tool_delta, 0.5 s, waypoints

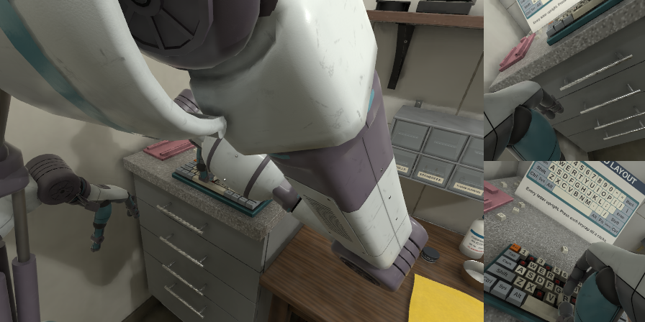R -48 423 687, 0 100 0, 64 0 76, 3, tips 24 40 133, 27 72 136, 9 54 90. L -314 550 603, -1 100 2, -36 2 -93, 119, tips 22 14 152, 30 -130 154, 6 -130 154. Base. Camera 1332, 3 47 88, 100 -7 0

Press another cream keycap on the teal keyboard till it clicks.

R500500508500500502506t500495500i499506500m500500500 L500500500t500500500m500500500 B500500500
